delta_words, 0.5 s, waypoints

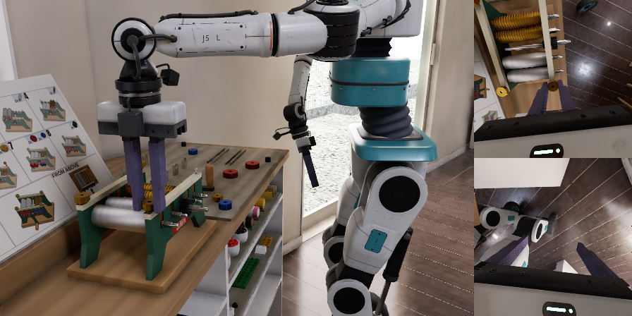R 271 559 1510, 28 94 -19, 10 16 98, 128. L -149 281 662, 0 100 0, 96 0 -28, 26. Base. Camera 1175, -1 30 95, 100 2 0

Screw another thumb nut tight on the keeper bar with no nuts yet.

R left 1 L right 0 cw 50 open 15 B500500500
